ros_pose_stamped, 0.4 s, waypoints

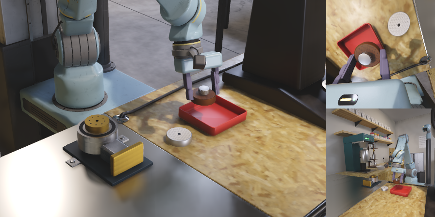R 535 -32 999, 31 -11 -94, -33 -95 1, 57. Camera 1244 -851 1597, -60 62 -51, 70 71 3
pose: {position: {x: 0.5346, y: -0.0322, z: 0.9995}, orientation: {x: 0.973, y: -0.162, z: 0.163, w: 0.031}}
gripper: {position: 0.0572}

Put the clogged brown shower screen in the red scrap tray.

pose: {position: {x: 0.5437, y: -0.0046, z: 0.9850}, orientation: {x: 0.977, y: -0.124, z: 0.169, w: 0.020}}
gripper: {position: 0.0514}
